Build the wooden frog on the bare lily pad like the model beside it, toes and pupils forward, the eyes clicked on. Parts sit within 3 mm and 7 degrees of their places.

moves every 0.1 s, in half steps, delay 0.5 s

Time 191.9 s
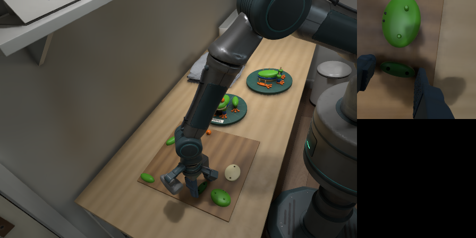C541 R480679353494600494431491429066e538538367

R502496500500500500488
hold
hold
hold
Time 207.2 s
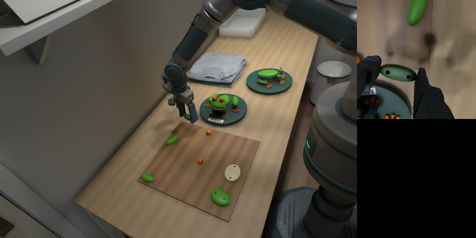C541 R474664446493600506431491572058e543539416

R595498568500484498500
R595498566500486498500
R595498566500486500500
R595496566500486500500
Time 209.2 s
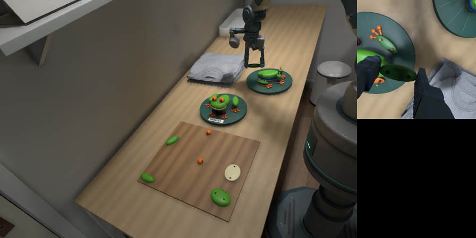C541 R563656511491600502404491527058e593521450

R508520504
R502508498
hold
hold
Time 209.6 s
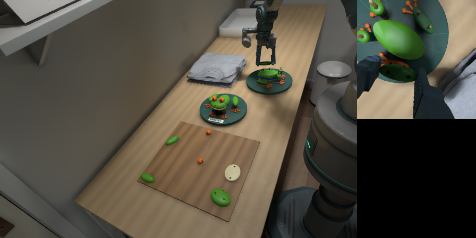C541 R580664522491600500402492517058e602529460

R500496498
hold
hold
hold
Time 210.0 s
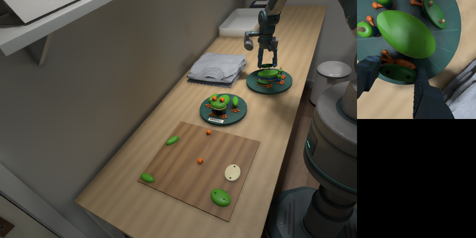C541 R581669524491600501402491516058e603533463

hold
R500498496
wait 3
R500498498
R498502498
R498506498
R500508498
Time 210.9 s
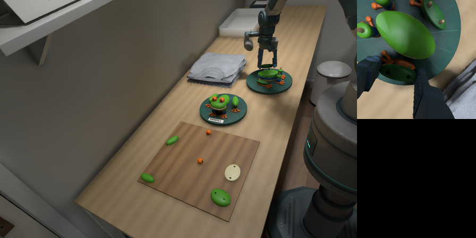C541 R581669524491600501402491516058e603533463

R500508498
R500508498
R500508496
R500510496
R502510496
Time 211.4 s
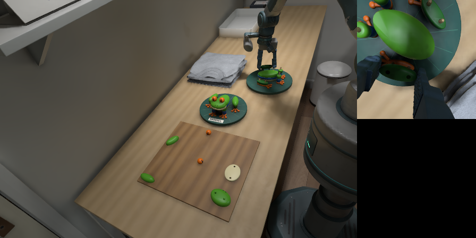C541 R581670524491600501402491516058e602534464

R502510498
R502508498
R500508498
R500508498
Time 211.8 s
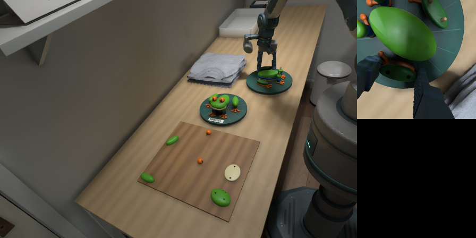C541 R581672524491600501402491516059e602535465

R500508498
R502506498
hold
hold
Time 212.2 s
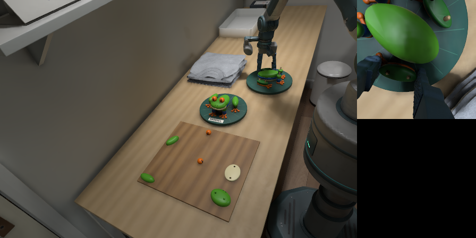C541 R581675524491600501402491516058e602537466

R500498498
hold
hold
hold
hold
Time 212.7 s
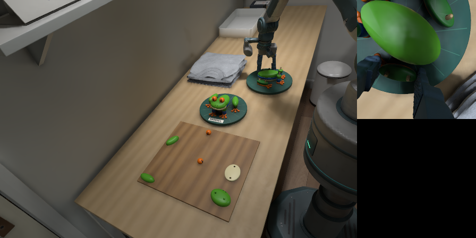C541 R581676524492600501402492516058e602538466

hold
hold
hold
R502496498500500500510
R502496498500500500505
hold
hold
hold
R500498498
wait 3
